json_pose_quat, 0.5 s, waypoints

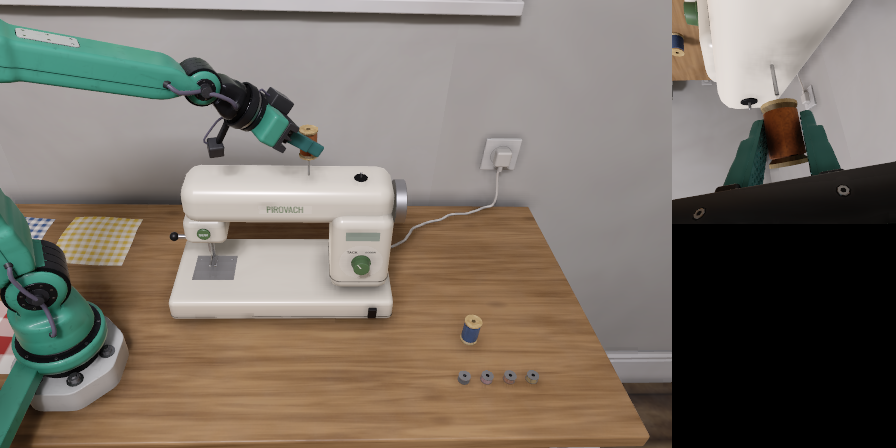R 401 201 333, 70 35 -63, -45 89 0, 31. Camera 407 -572 775, 4 78 -62, 100 -3 3
{"arm": {"position": [0.401, 0.201, 0.333], "rotation": [0.419, -0.208, 0.878, 0.099], "gripper": 0.031}}

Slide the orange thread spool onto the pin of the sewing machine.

{"arm": {"position": [0.401, 0.201, 0.314], "rotation": [0.419, -0.207, 0.878, 0.098], "gripper": 0.021}}
